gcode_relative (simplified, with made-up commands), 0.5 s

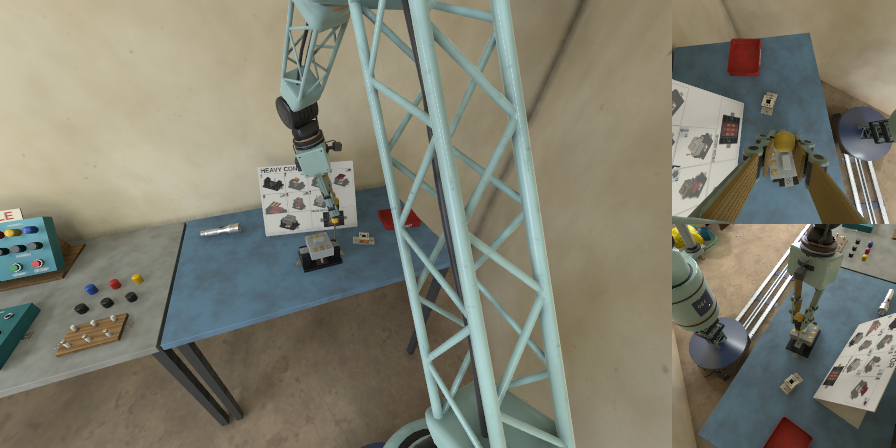R 742 -57 241, -4 -27 -96, -96 28 -4, 31. Base. Head -20 38. Camera 60 181 725, 74 -27 -61, -34 -94 0

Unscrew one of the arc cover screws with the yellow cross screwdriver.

G91 G1 X-3.9 Y-3.7 Z0.1 A0.3 B-0.2 C43.7 S0.0
